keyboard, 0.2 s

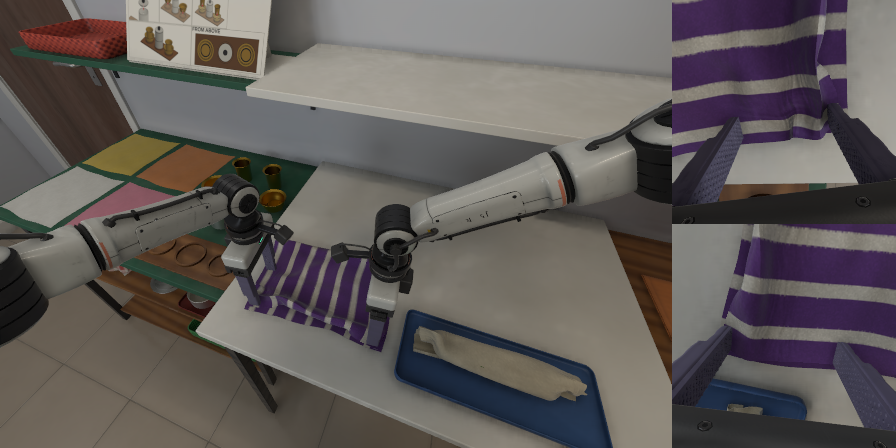R 89 563 292, 0 100 0, 26 0 96, 103. L -170 565 374, 0 100 0, -22 0 -97, 86. Base. Head -10 45. Camera 1374, 0 71 71, 100 0 0

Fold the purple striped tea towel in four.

R> f6 L> f5
